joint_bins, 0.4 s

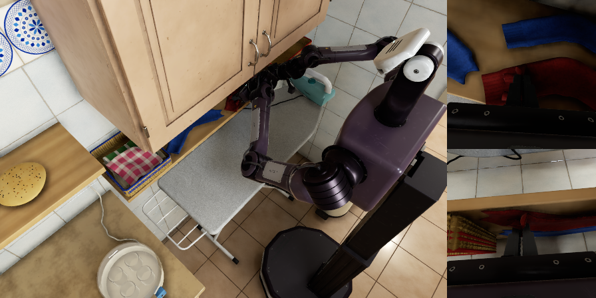R joints 65 60 -77 105 -38 -41 -70, 631 -248 1158, 75 0 -66, 0 100 0, 3. L joints 48 -2 -56 74 -10 -86 -106, 641 -71 1158, 65 13 -75, 19 -98 0, 3. Torso joints 943. Base. Camera -4 674 2140, 41 -42 -81, -73 -68 -2

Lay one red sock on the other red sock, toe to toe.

130 123 131 121 112 133 135 8 125 122 139 121 124 127 123 0 128 128 128 128
